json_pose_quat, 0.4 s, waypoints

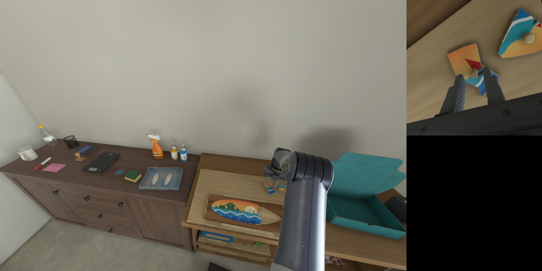R 641 -131 55, 0 0 -100, -26 -97 0, 29. Base. Camera 30 170 732, 84 16 -52, 19 -98 0
{"arm": {"position": [0.641, -0.131, 0.055], "rotation": [0.001, -0.991, 0.131, 0.000], "gripper": 0.029}, "base": [0.000, 0.000, 0.000]}

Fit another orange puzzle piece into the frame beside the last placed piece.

{"arm": {"position": [0.641, -0.131, 0.040]}}
